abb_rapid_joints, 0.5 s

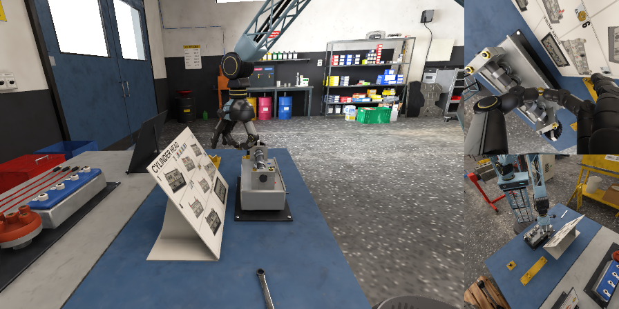R joints -41 52 -28 88 31 47 5, 754 295 203, 1 0 -100, 100 -5 1, 6, tips 0 -17 158, 30 100 174, 0 12 160, -30 100 174. Torso joints 708. Base. Camera 256 944 465, 60 -73 -33, -78 -62 -3
MoveAbsJ [-41.4,52.2,-28.1,88.0,30.5,46.8,4.6], vmax, fine, tool0;
g_MoveTo 5.7;
Set_thumb [0.0,-17.2,157.7];
Set_index [30.3,100.1,173.6];
Set_middle [0.0,11.8,159.8];
Set_ring [-30.3,99.5,173.7];
Set_torso [708.5];
Set_base [0.0,0.0,0.0];

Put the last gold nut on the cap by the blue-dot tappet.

MoveAbsJ [-30.2,48.1,-15.5,91.6,17.5,41.9,-43.3], vmax, fine, tool0;
g_MoveTo 0.0;
Set_thumb [0.0,-13.9,156.0];
Set_index [30.3,99.8,173.8];
Set_middle [0.0,6.8,157.4];
Set_ring [-30.3,99.6,173.6];
